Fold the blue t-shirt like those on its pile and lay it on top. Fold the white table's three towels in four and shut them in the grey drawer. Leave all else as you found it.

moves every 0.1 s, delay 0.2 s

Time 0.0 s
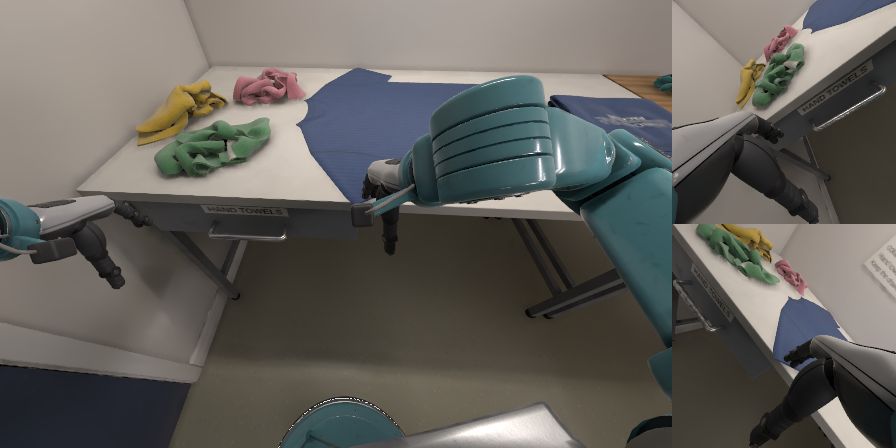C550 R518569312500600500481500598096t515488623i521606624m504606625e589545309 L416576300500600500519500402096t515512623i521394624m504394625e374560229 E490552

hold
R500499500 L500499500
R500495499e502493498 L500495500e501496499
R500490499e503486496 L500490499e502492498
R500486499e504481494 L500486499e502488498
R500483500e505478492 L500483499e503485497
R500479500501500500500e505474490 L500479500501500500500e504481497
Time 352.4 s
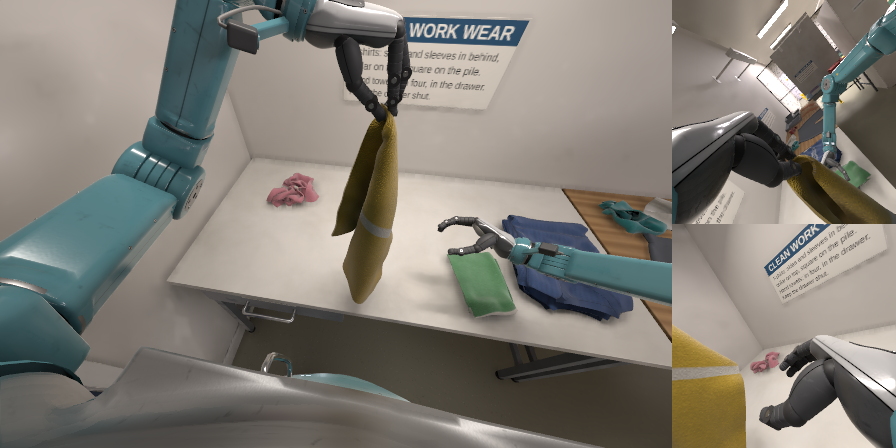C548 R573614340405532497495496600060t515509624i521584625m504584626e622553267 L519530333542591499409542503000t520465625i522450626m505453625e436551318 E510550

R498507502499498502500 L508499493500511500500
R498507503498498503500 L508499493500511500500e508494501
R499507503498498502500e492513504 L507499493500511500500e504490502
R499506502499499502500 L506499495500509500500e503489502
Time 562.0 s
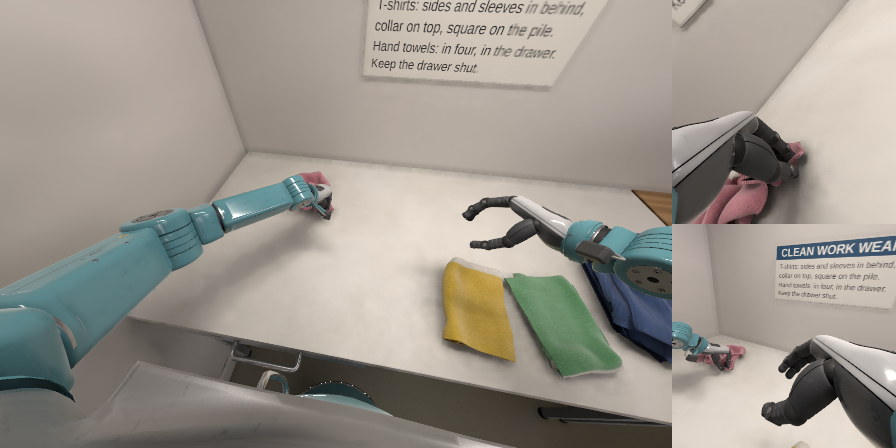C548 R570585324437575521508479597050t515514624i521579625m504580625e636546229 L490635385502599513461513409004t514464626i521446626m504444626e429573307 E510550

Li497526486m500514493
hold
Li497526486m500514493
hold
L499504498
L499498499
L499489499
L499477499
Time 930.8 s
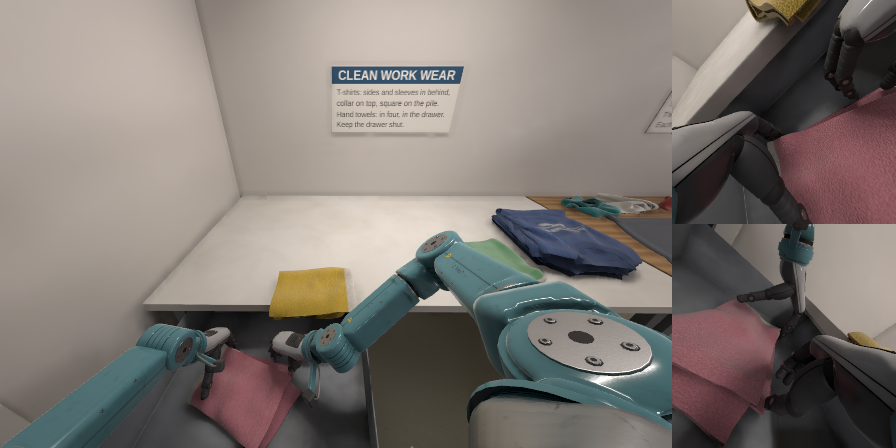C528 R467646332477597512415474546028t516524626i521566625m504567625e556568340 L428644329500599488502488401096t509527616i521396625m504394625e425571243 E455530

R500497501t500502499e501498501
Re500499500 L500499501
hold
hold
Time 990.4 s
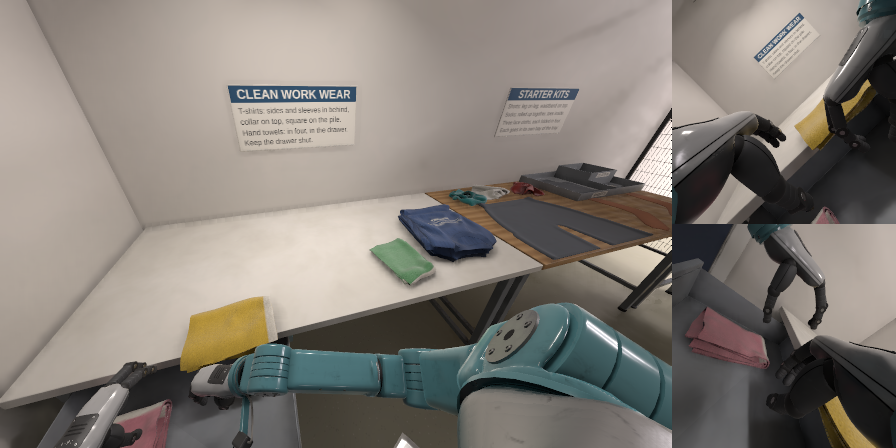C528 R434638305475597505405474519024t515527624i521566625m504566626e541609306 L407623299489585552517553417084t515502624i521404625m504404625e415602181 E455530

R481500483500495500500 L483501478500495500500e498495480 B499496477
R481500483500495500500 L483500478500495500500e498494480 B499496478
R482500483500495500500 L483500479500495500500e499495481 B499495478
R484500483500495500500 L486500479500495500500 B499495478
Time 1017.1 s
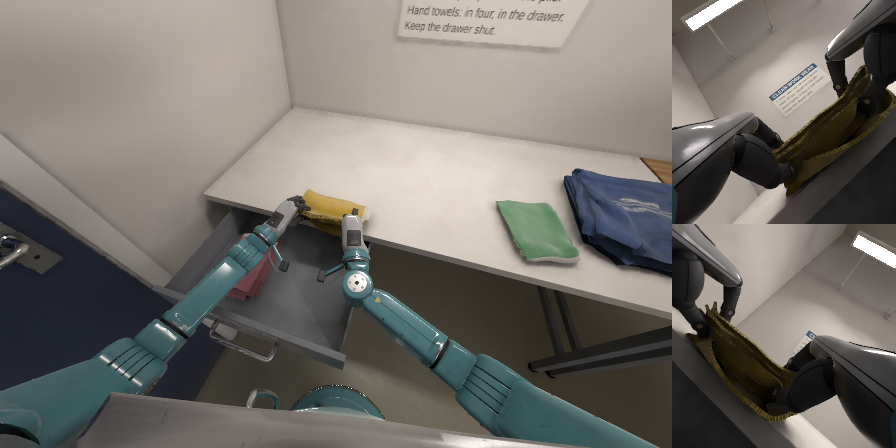C548 R509620360501556583501417556002t516534624i522553626m501551626e563605257 L477620369543556571471583452005t514465624i522446627m502445627e417602261 E505550

hold
R500501498 L499501498
R499502496 L498501497
R498502494 L497502495
R498502492 L497502493
R497502491 L497503492
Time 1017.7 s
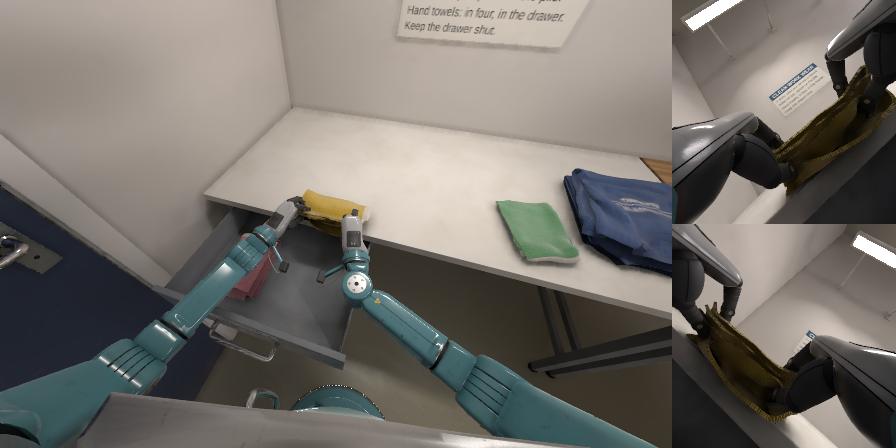C548 R509620359501556583501417556002t516534624i522552626m501551626e563605256 L476620369543556571471583452005t514465624i522446627m502445627e417602260 E505550

R497502492 L497503493
R498502493 L497502494
R499502495 L498501496
L499501498
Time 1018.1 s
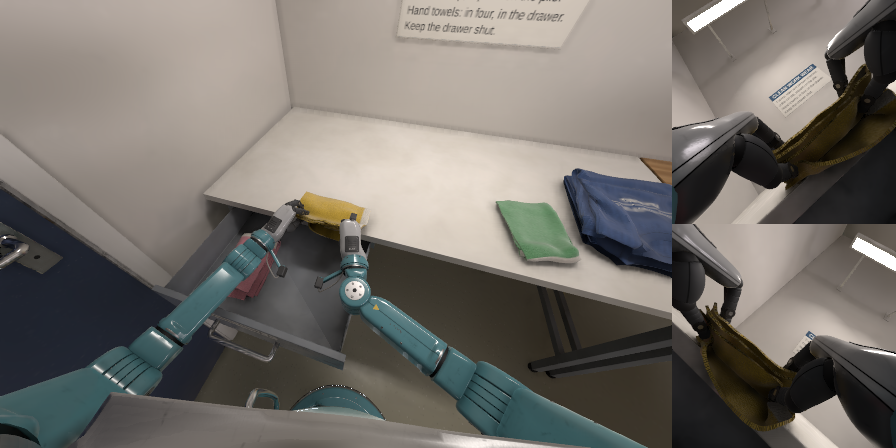C548 R508621356501556583501417556002t516534624i522552626m501551626e563606254 L475621366543556571471583452005t514465624i522446627m502445627e416603257 E505550

hold
R500500500
hold
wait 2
Rt503532486i497476489m503491495
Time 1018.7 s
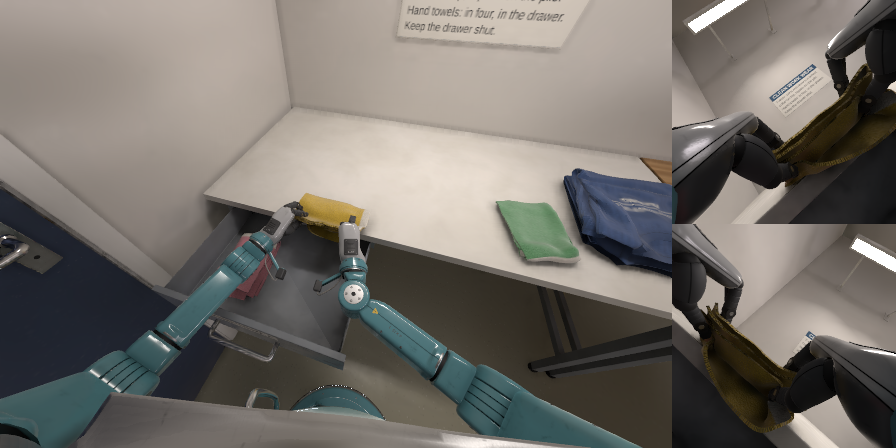C548 R508621354501556583500417556002t516534624i522552626m501551626e563606253 L475621365543556571471583452005t514465624i522446627m502445627e416603256 E505550

Rt500507498i499502500m502510501
Rt499475501i500535501m502535501
R500501499t499463500i500541500m500539500
Rt499458498i499536497m502532498
R500500500t500470496i499520496m501518497
Rt500486497i500507498m501508499
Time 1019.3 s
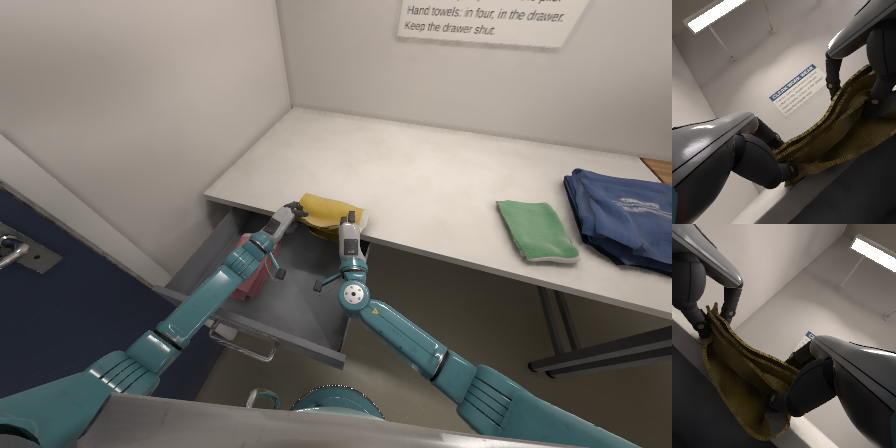C548 R508622354501556583501417556045t515518626i522578629m503579628e563606253 L475621365543556571471583452005t514465624i522446627m502445627e416603256 E505550

Rt501494499
Rt500499499m500501500
Rt499501500
R500500499t498502500
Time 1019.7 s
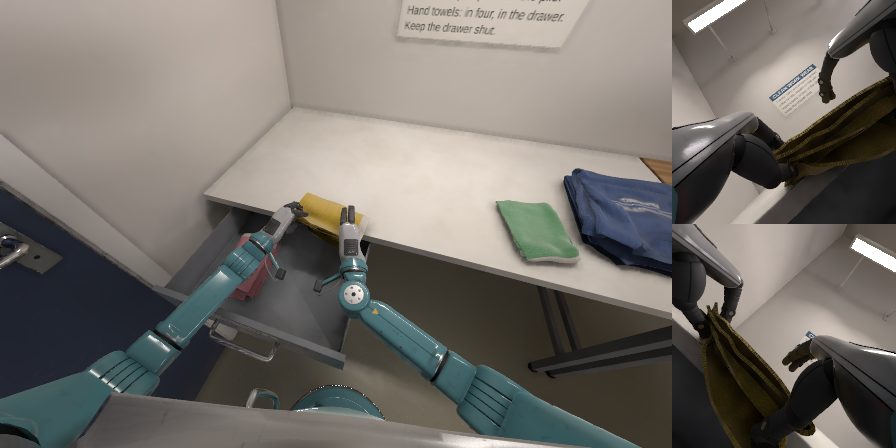C548 R508622354501556583501417556091t516491623i521597625m504596625e563606253 L475621365543556571471583452005t514465624i522446627m502445627e416603256 E505550

Rt498503501
Rt499503501
R499501500t499503501
R499501498499500500500t499503500
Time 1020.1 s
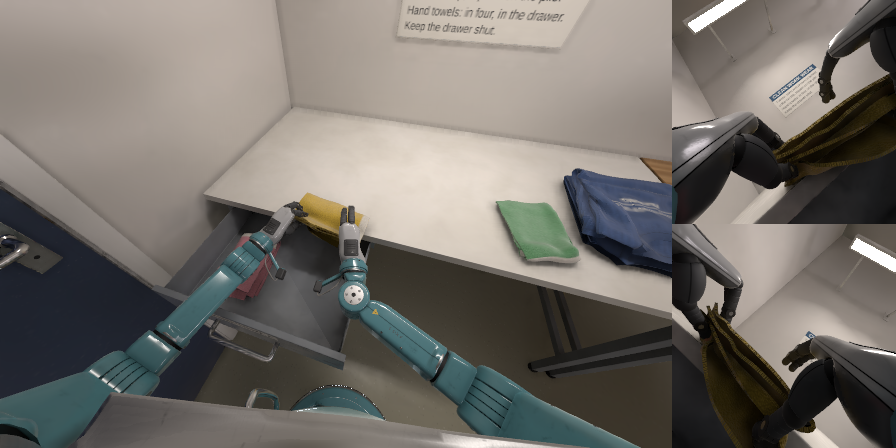C548 R508621354501556583501417556088t515494623i521597625m504596625e563606253 L475621365543556571471583452005t514465624i522446627m502445627e416603256 E505550

R498500495497500500500t499503500
R498499493496500501500t499502500
R497500492
R497501492
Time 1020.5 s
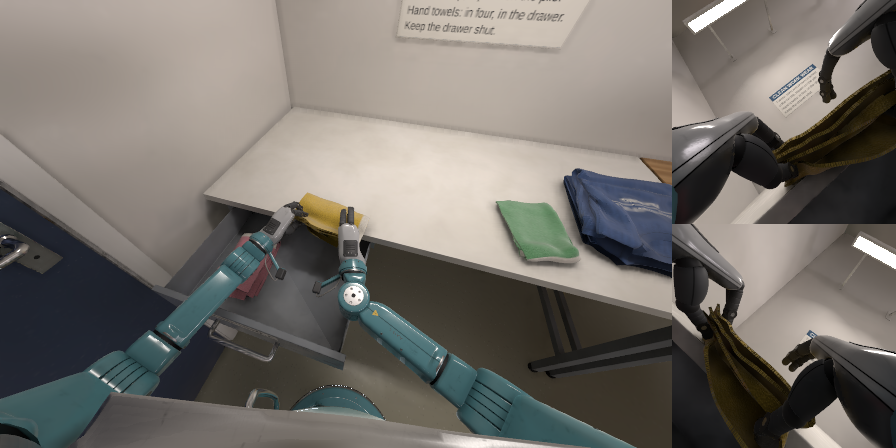C548 R507622352501558582501418558084t515497624i521597625m504596625e563606252 L475621365543556571471583452005t514465624i522446627m502445627e416603256 E505550

R497501492
R498500492
R498500492t500499500
R497500492t501499500
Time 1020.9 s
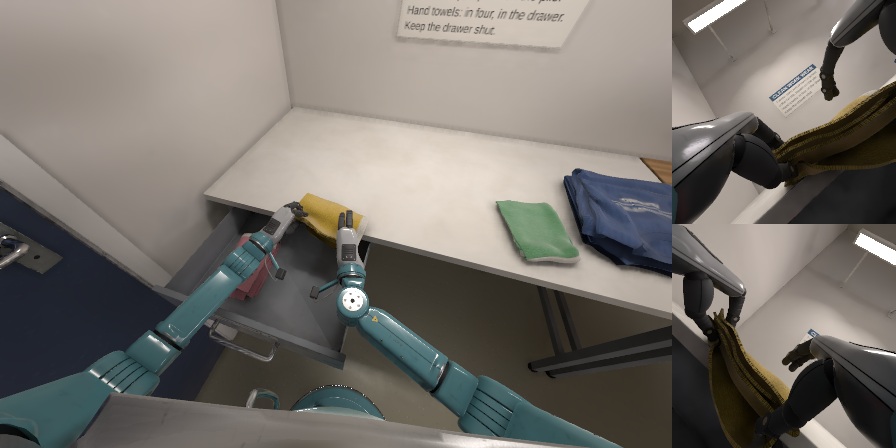C548 R506622349501559581501419559084t514498624i521597625m504596625e562607250 L475621365543556571471583452005t514465624i522446627m502445627e416603256 E505550

R497500493
R498501494499500500500
R499503497497500500500
R500505499
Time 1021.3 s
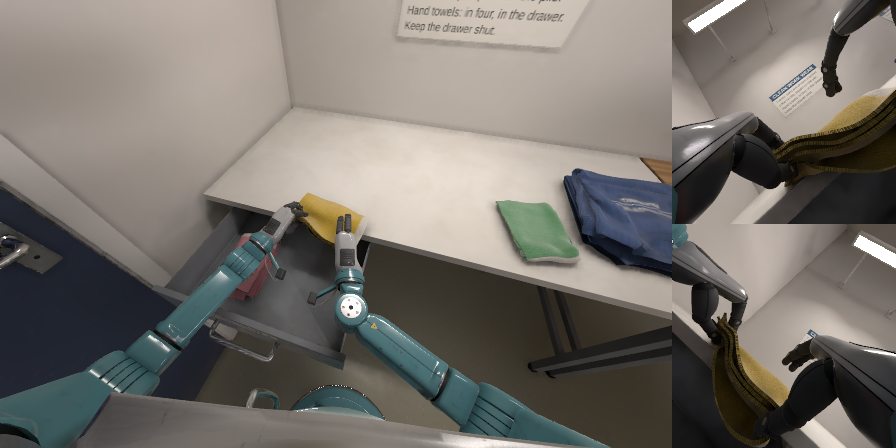C548 R505622346501559581501419559085t515497624i521597625m504596625e562608248 L475621365543556571471583452005t514465624i522446627m502445627e416603256 E505550

R500505500
R499505500
R499505499499500500500
R500505499
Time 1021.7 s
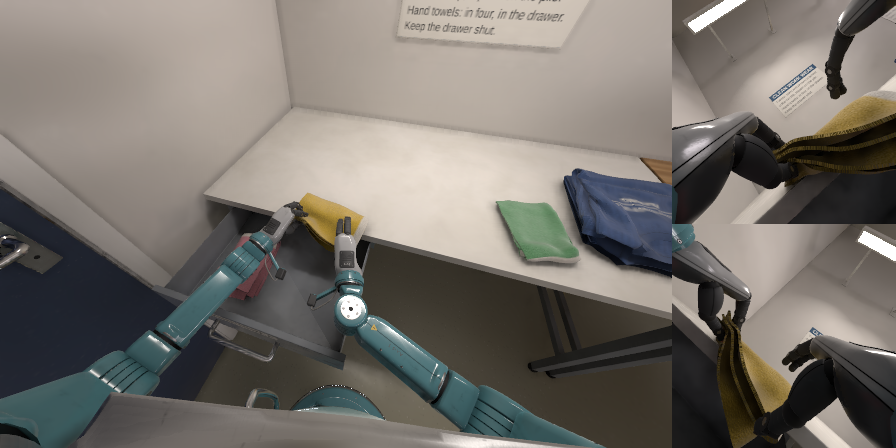C548 R505624345501561579501421561085t515497624i521597625m504596625e562608247 L475621365543556571471583452005t514465624i522446627m502445627e416603256 E505550

R500505499
R500505500
R499505500
R499505499
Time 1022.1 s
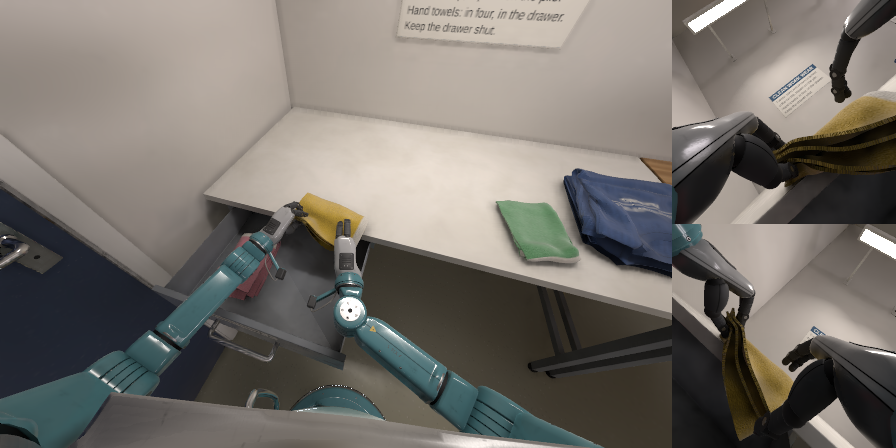C548 R505626345501562579501421562085t515497624i521597625m504596625e562608246 L475621365543556571471583452005t514465624i522446627m502445627e416603256 E505550

R500505499
R500504499
hold
R500501500
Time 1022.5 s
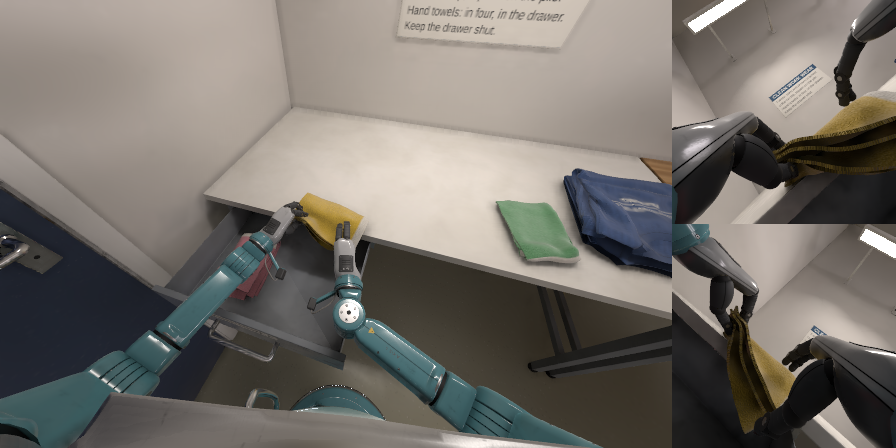C548 R505628344501562579501421562085t515497624i521597625m504596625e562608246 L475621365543556571471583452005t514465624i522446627m502445627e416603256 E505550

hold
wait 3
Rt500496500i500505499m500502500
Rt499485496i500517493m500512496
Rt499475491i500525488m500523491
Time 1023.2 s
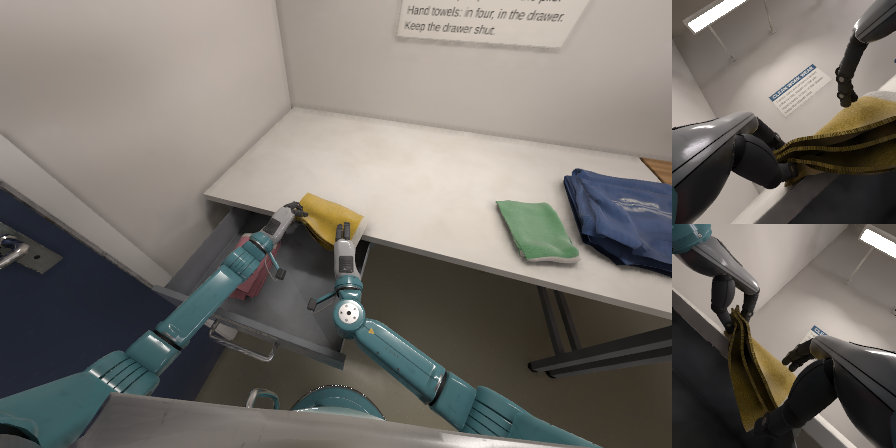C548 R505628344501562579501421562085t515497624i521597625m504596625e561608246 L475621365543556571471583452005t514465624i522446627m502445627e416603256 E505550

Rt501473486i500524486m500526488
Rt501480486i500519488m500523487
Rt500489490i500510492
Ri500505496m500507494
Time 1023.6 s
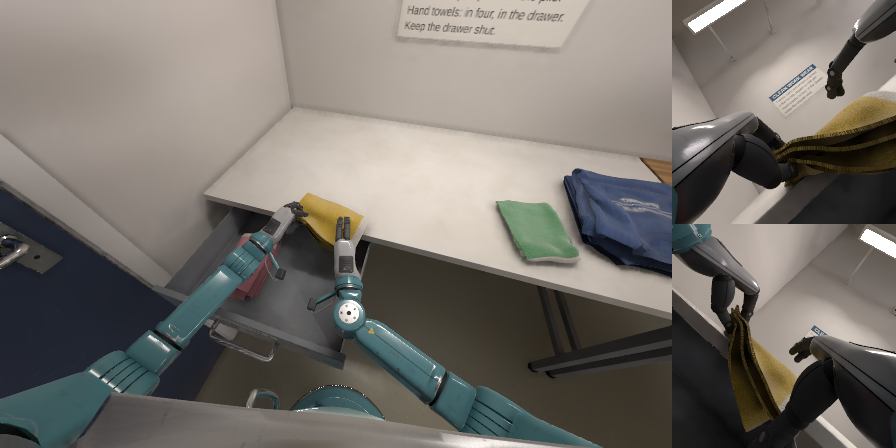C548 R505628344501562579501421562096t515475617i521619615m504616618e561608246 L475621365543556571471583452005t514465624i522446627m502445627e416603256 E505550

Rt500498497
R499500500
R497502502
R494504504
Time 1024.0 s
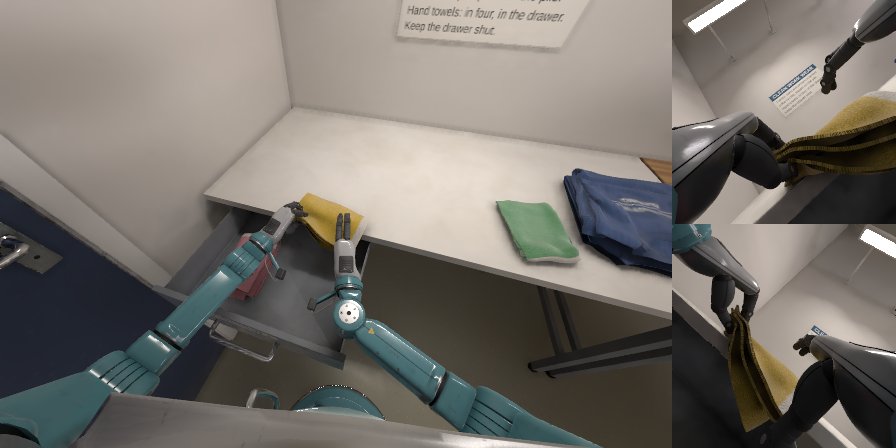C548 R505628344501562579501421562096t515464607i521629607m504630608e562608246 L475621365543556571471583452005t514465624i522446627m502445627e416603256 E505550

R491505507500499500500
R489507509500498499500
R490507511500498500500
R492506511500498500500
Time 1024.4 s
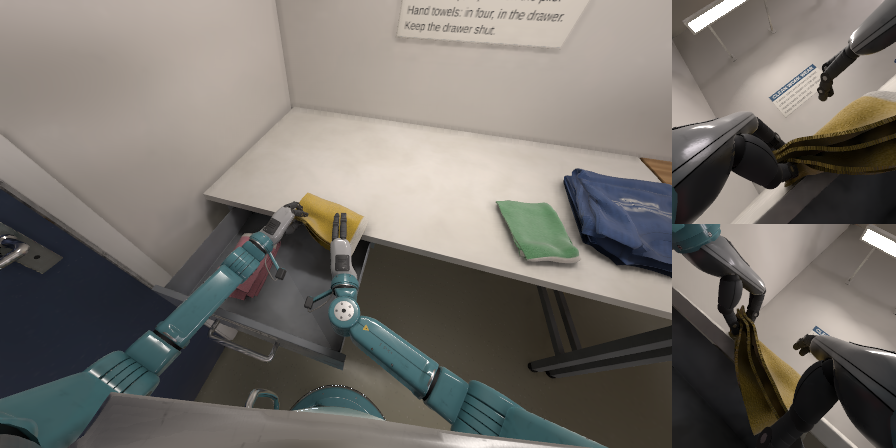C548 R502630347500562579501421562096t516464606i521629607m504630608e559608248 L475621365543556571471583452005t514465624i522446627m502445627e416603256 E505550

R493505511500498500500
R495504512500498500500
R497503512e498494515
R498502513500499500500e500493516
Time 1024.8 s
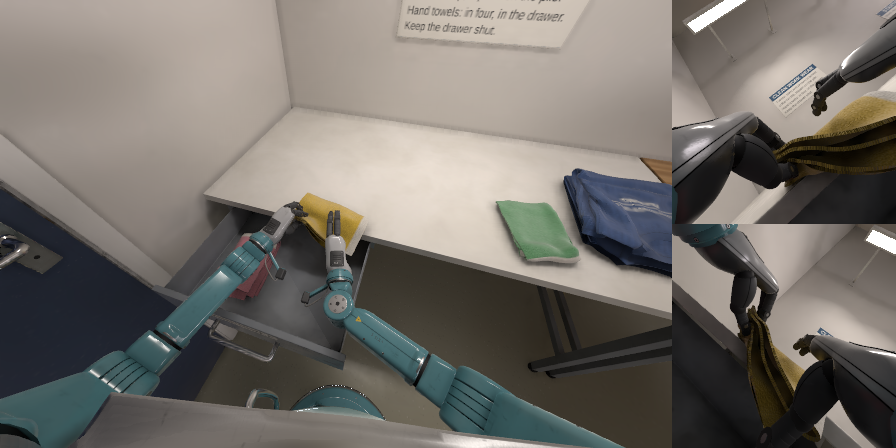C548 R498633351498561579499421561096t516464606i521629607m504630608e555606253 L475621365543556571471583452005t514465624i522446627m502445627e416603256 E505550

R500502514e500492518
R501502515e501491519
R502500516e501491519
R503500515e501491518
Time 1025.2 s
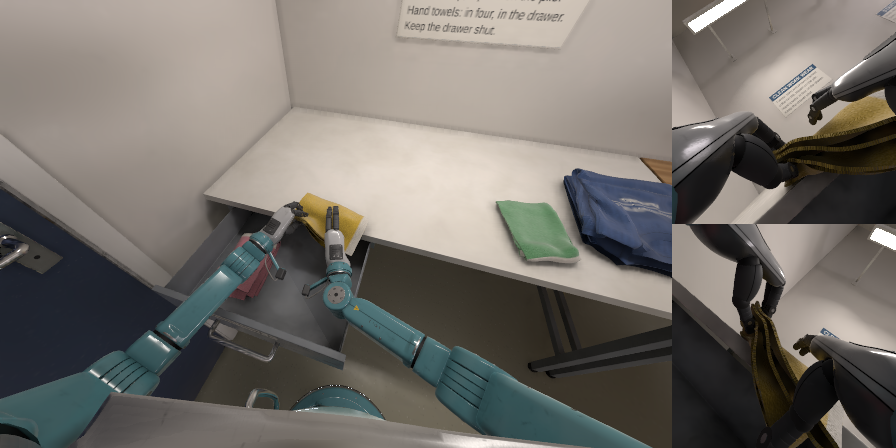C548 R498634357497561579498421561096t516464606i521629607m504630608e555603260 L475621365543556571471583452005t514465624i522446627m502445627e416603256 E505550

R503500515e501490517
R504500514e501490516
R504499512e501491512
R503499508e501494509
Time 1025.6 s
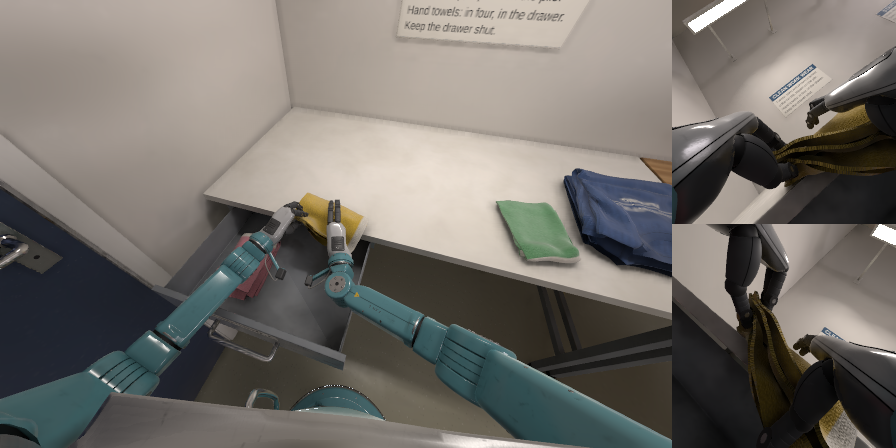C548 R499634363497561579498421561096t516464606i521629607m504630608e555599267 L475621365543556571471583452005t514465624i522446627m502445627e416603256 E505550

R501500504
hold
Rt499500500
hold
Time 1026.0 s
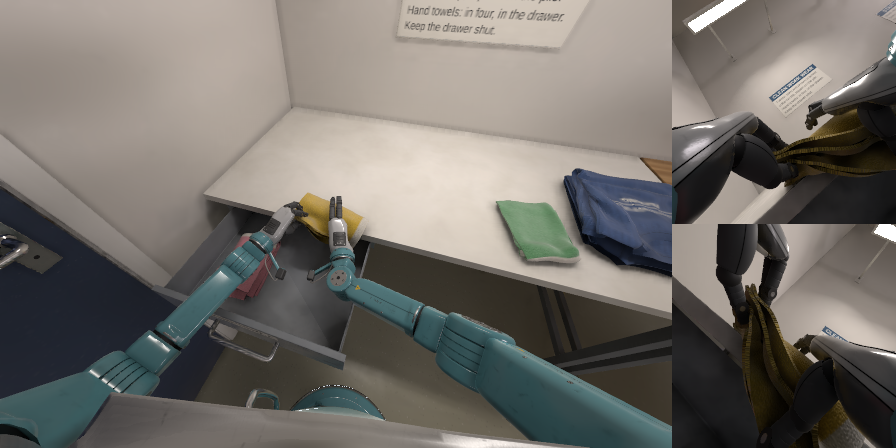C548 R500633366497561579498421561096t516464606i521629607m504630608e555596271 L475621365543556571471583452005t514465624i522446627m502445627e416603256 E505550

hold
R501500499t500505505i500494505m500495505
R501499498t500511509i500489509m500489509
R501499497t500512510i500488510m500488510
R500499497t500510507i500488509m500488509
R500499498t500507504i500487508m500488508
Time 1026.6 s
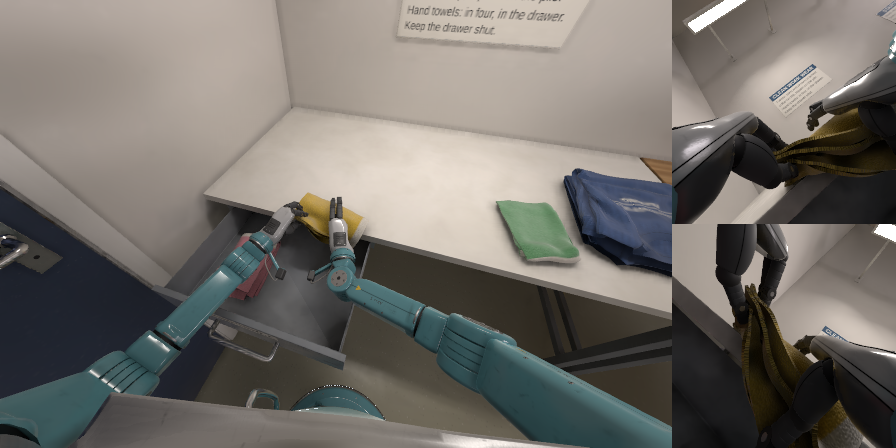C548 R500633366497561579498421561096t515465608i521627610m504628610e556597271 L475621365543556571471583452005t514465624i522446627m502445627e416603256 E505550

R501499498t500505502i500486507m500488507
R501499497t500504502i500493504m500489505
R501499497t500504502i500495502m500495502
R501500497t500506504i500497501m500497501
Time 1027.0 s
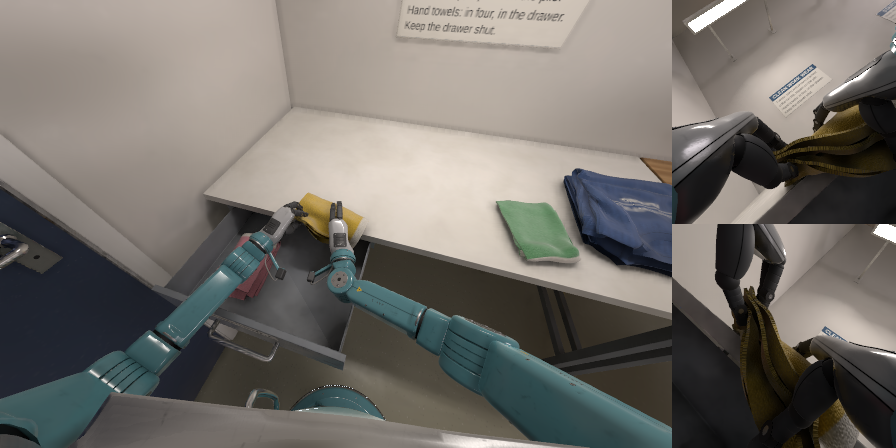C548 R500633365497561579498421561096t515478618i521610622m504611623e557597270 L475621365543556571471583452005t514465624i522446627m502445627e416603256 E505550

R501500497t500508504
R500499497t500505502i500502499
R500499497t500514503i500490503m500491500
R501499497t501526504i499481504m500486500
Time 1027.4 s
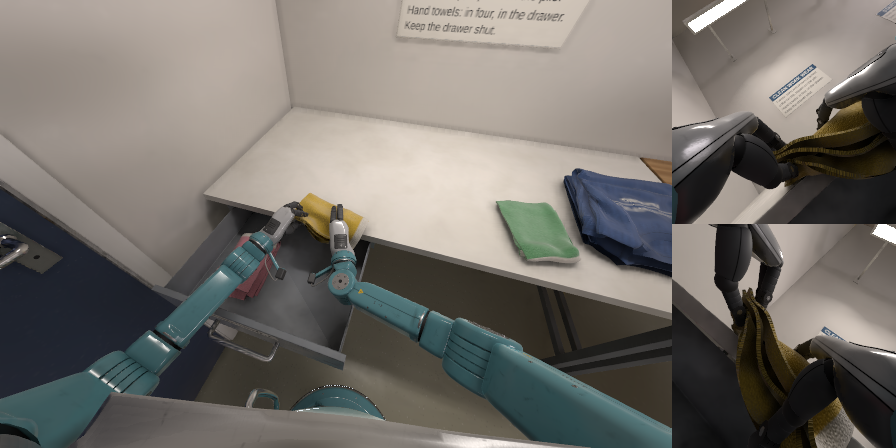C548 R500632363497561579498421561096t515484621i521604624m504605625e558598270 L475621365543556571471583452005t514465624i522446627m502445627e416603256 E505550

R501499497t501530503i499478504m500486500
R501499498t500523503i499483501m500487499
R501501498t500507501i500490499
R501501498t499497500i500495499m500496500
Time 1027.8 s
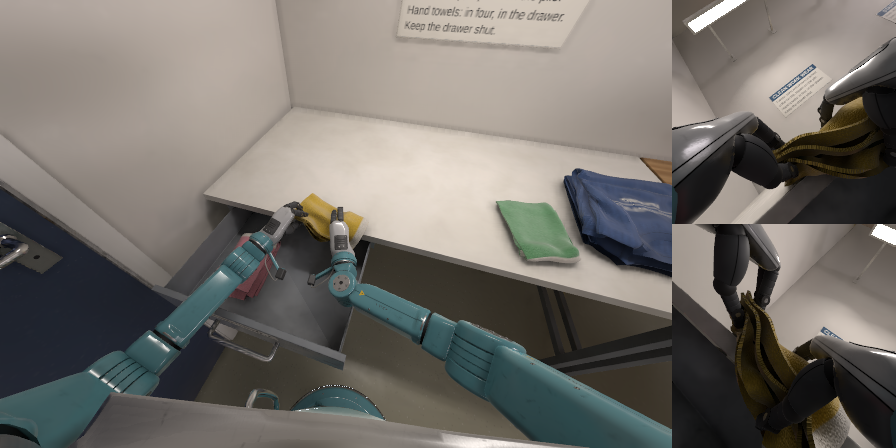C548 R501632362497561579498421561071t516507626i521592627m504593625e559598269 L475621365543556571471583452005t514465624i522446627m502445627e416603256 E505550

Rt499493499i500499499m500500501
Rt499492498i500500499
R500502500t499492498
Ri500499500
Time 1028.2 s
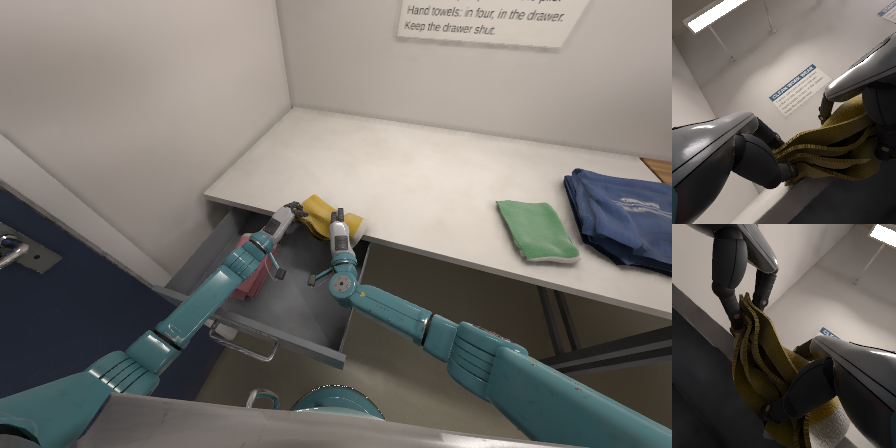C548 R501631362497561579498421561062t516511627i521589626m504587625e560599269 L475621365543556571471583452005t514465624i522446627m502445627e416603256 E505550

Ri500498500m500498500
hold
Rt500499500
Rt498487499
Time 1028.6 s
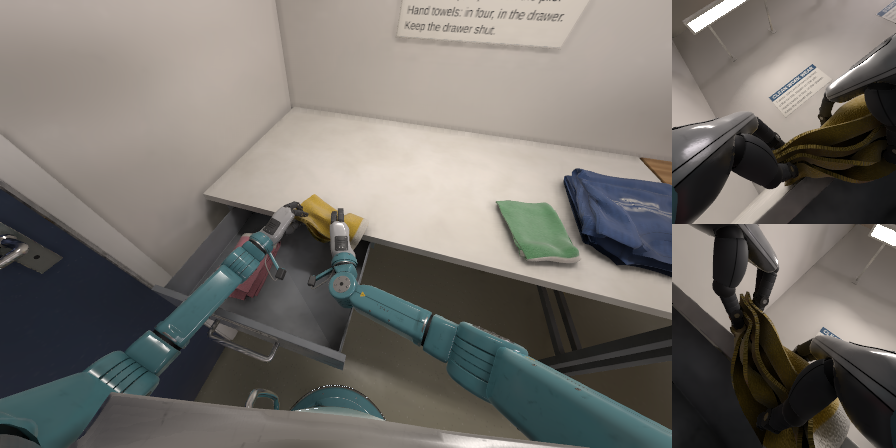C548 R501631362497561579498421561071t515503625i521591626m504588626e560599269 L475621365543556571471583452005t514465624i522446627m502445627e416603256 E505550

Rt497482497
Rt497480495
Rt498483493
Rt499489495
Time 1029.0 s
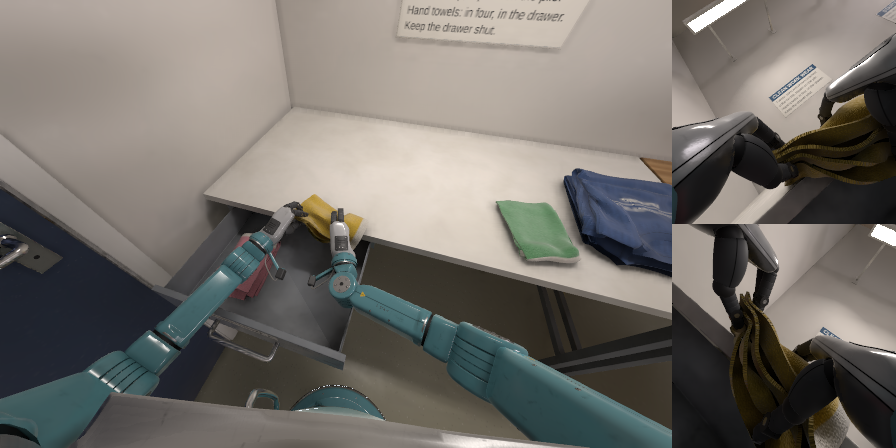C548 R501631362497561579498421561085t513489623i521590625m504587625e560599269 L475621365543556571471583452005t514465624i522446627m502445627e416603256 E505550

hold
hold
hold
hold
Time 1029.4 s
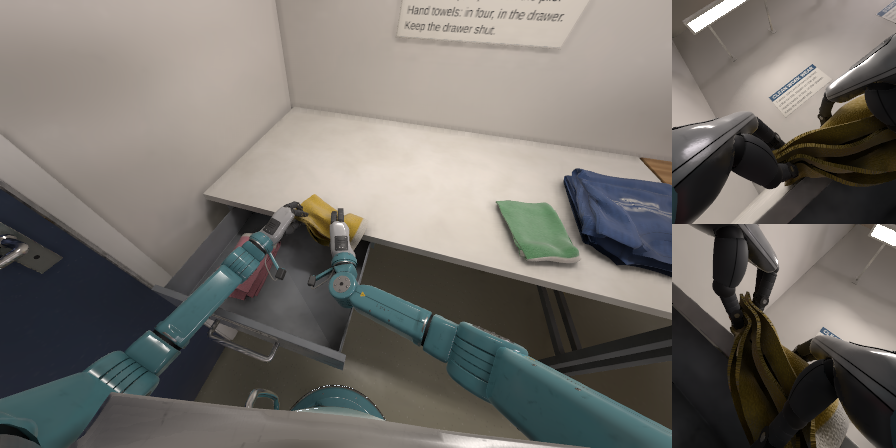C548 R501631362497561579498421561096t511476617i521590625m504587625e560599269 L475621365543556571471583452005t514465624i522446627m502445627e416603256 E505550

hold
R500501501
R500501503500499500500
R500501505500498500500
R500502506499498500500
R500501507499498500500
R500501507500498500500
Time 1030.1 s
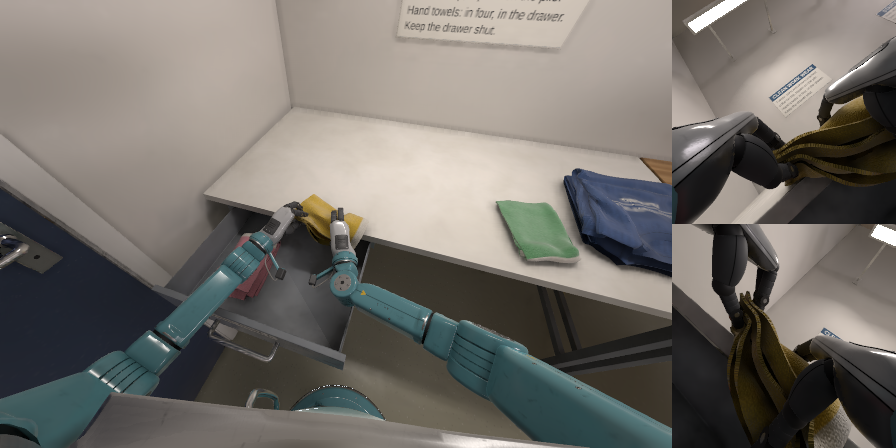C548 R501632363496561579497421561096t511476617i521590625m504587625e560598269 L475621365543556571471583452005t514465624i522446627m502445627e416603256 E505550

R500501507500498500500
R499501507500498500500
R500501507499498500500
R500500506499498500500
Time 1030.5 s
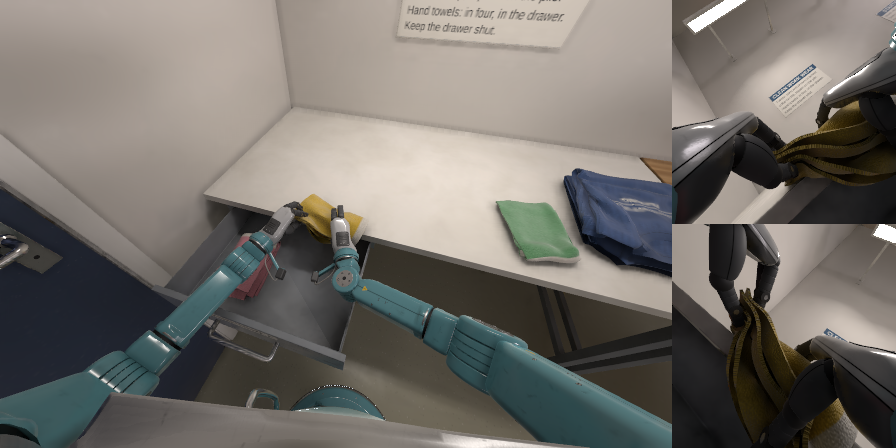C548 R501632366494561579495421561096t511476617i521590625m504586625e560597271 L475621365543556571471583452005t514465624i522446627m502445627e416603256 E505550

R501501506500498500500
R500501507500498500500
R500501506500498500500
R500500504
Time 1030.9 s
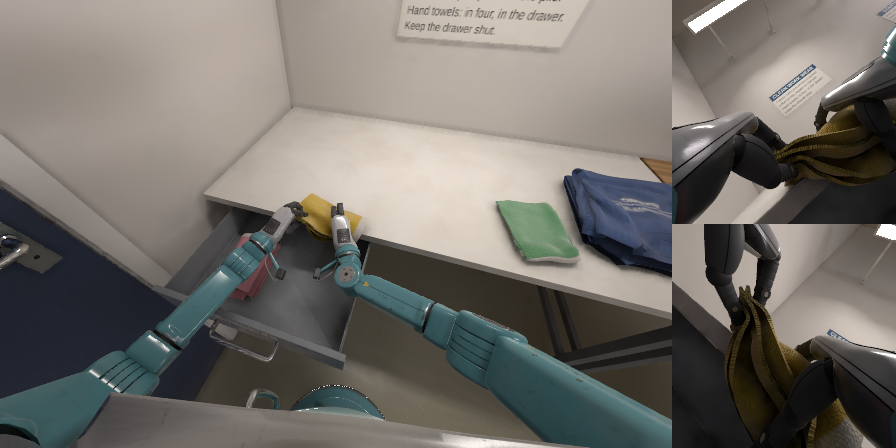C548 R501632368492561579494421561096t512476617i521589626m504586625e559596272 L475621365543556571471583452005t514465624i522446627m502445627e416603256 E505550

R500500503
hold
hold
hold
